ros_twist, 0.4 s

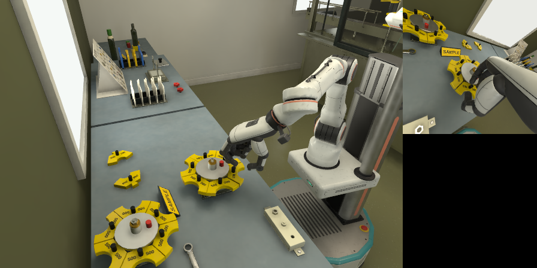R 610 266 122, 1 -1 -100, 79 -61 1, 15, tips 25 41 154, 25 92 157, 9 61 103, -14 57 88, -31 56 81. Camera 894 895 700, -19 -82 -55, -97 24 -3

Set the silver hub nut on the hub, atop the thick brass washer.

twist: {linear: {x: -0.165, y: 0.141, z: -0.066}, angular: {x: 0.00, y: 0.00, z: 0.44}}
gripper: {position: 0.014}
thumb: {thumb_x: 0.000, thumb_y: 0.000, thumb_z: 0.000}
index: {index_x: 0.000, index_y: 0.000, index_z: 0.000}
middle: {middle_x: 0.000, middle_y: 0.000, middle_z: 0.000}
ring: {ring_x: 0.000, ring_y: 0.001, ring_z: 0.010}
little: {little_x: 0.001, little_y: -0.003, little_z: 0.008}
